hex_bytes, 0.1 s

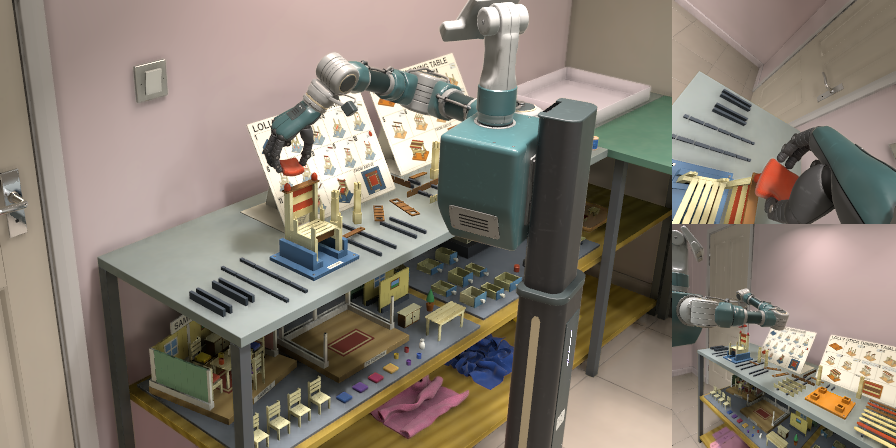R -97 797 1970, -9 98 18, -89 1 -45, 45, tips 15 16 125, 23 76 125, 6 75 126, -10 41 65, -21 39 58. Base. Camera 1037, 0 43 90, 100 -1 0

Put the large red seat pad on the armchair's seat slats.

88178E8127D27E171F92F800800800800800800800800800800800800800800800800800800
